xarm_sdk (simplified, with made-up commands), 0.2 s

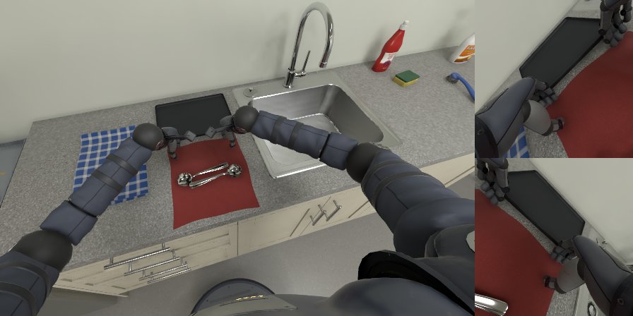R 627 -110 15, 1 0 -100, 98 19 1, 38, tips 15 21 124, 21 74 126, 4 73 125, -12 74 122, -28 76 109. L 625 84 15, 1 0 -100, -99 16 -1, 38, tips 15 -20 124, 21 -73 125, 4 -73 125, -12 -74 122, -28 -76 109. Base. Head -14 54. Camera 118 -17 616, 57 -14 -81, -24 -97 0
right.set_servo_cartesian([627.4, -110.4, 14.9, 179.7, 0.1, 100.9])
right.set_gripper_position(333)
right.move_thumb(15.0, 20.9, 124.3)
right.move_index(21.0, 73.6, 125.7)
right.move_middle(4.2, 73.4, 125.2)
right.move_ring(-12.3, 74.3, 121.7)
right.move_little(-27.7, 75.7, 109.2)
left.set_servo_cartesian([625.3, 83.8, 14.9, -179.6, 0.0, -99.3])
left.set_gripper_position(333)
left.move_thumb(14.7, -20.4, 124.3)
left.move_index(20.9, -73.3, 125.4)
left.move_middle(4.1, -72.9, 125.1)
left.move_ring(-12.4, -73.7, 121.6)
left.move_little(-27.6, -76.2, 109.2)
base.move(0.0, 0.0, 0.0)
head.move(-13.9, 54.1)

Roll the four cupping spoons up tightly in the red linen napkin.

right.set_servo_cartesian([627.2, -111.2, 9.9, 180.2, 0.1, 100.9])
right.set_gripper_position(337)
right.move_thumb(15.2, 19.6, 124.4)
right.move_index(21.5, 74.1, 125.1)
right.move_middle(4.2, 74.0, 125.2)
right.move_ring(-12.3, 74.2, 121.7)
right.move_little(-27.7, 75.5, 109.2)
left.set_servo_cartesian([625.4, 84.0, 9.8, -180.0, 0.1, -99.3])
left.set_gripper_position(340)
left.move_thumb(15.2, -20.0, 124.5)
left.move_index(20.9, -73.0, 125.6)
left.move_middle(3.7, -73.7, 125.2)
left.move_ring(-12.5, -73.6, 121.7)
left.move_little(-27.5, -76.2, 109.2)
head.move(-13.8, 54.1)
